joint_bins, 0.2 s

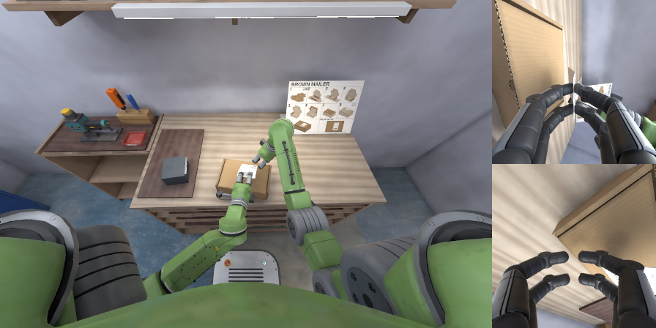R joints -10 -7 58 61 52 -126 -79, 541 -79 118, 17 16 -97, -71 70 0, 12, tips 19 -14 130, 18 14 131, -18 14 131, -18 -14 130. L joints -52 -63 65 91 -41 -57 -101, 429 1 169, 91 -15 -38, 37 -6 93, 0, tips 19 5 146, 18 -6 146, -18 -5 146, -18 6 145. Torso joints 733. Base. Head 0 57. Camera 96 1 772, 55 0 -84, 0 -100 0

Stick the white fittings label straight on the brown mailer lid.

128 128 128 128 128 128 128 24 128 128 128 128 128 128 128 128 128 128 128 128 130 130 127 126 128 130 127 0 128 128 128 128 128 128 128 128 128 128 128 128 128 128 128 128 128 128
